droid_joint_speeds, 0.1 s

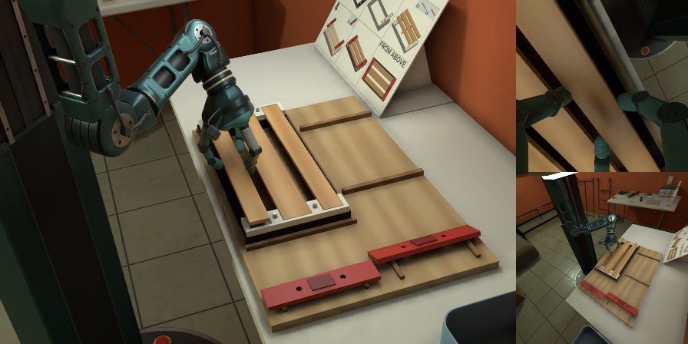R joints -86 -4 107 -41 -109 -88, 168 251 871, 0 0 -100, -95 31 0, 61, tips 0 -44 153, 24 14 153, -38 22 153. Torso joints 786. Base. Camera 700 -623 1590, -39 70 -59, 90 43 -7

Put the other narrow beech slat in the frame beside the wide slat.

[-0.61, -0.46, 0.29, -0.62, 0.26, 0.88, 0.69, 0.000, 0.000, 0.000, 0.000, 0.000, 0.000, 0.000, 0.000, 0.000, 0.000, 0.000, 0.000, 0.00]
